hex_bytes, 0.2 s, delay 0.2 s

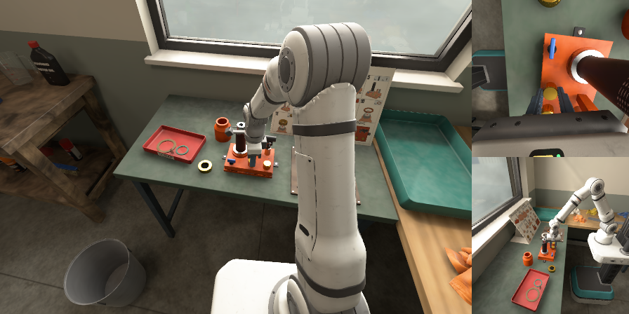R 64 627 530, 0 100 0, -1 0 100, 29. Base. Camera 684, 0 75 66, 100 0 0

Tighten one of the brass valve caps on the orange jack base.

80080180080F80542B99F800800800
